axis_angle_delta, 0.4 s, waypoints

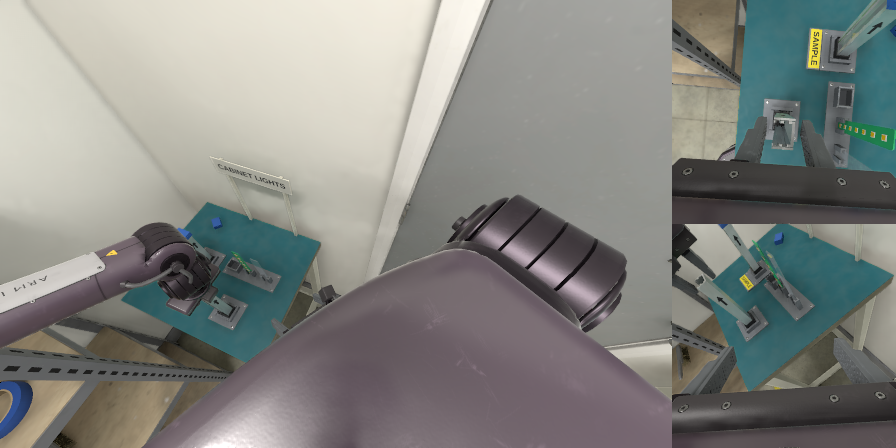R 283 -67 183, 75 20 -63, -1 -95 -32, 110. L 472 99 185, 32 18 -93, 49 -87 0, 38. Base. Head -39 56. Camera 109 -45 793, 43 -35 -83, -63 -77 0

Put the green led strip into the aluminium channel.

right position: 0.0 0.0 0.0
left position: 1.8 -4.7 3.4; rotation: -0.46 0.88 -0.10 1.1; gripper: 2.3
base: 0.0 0.0 0.0
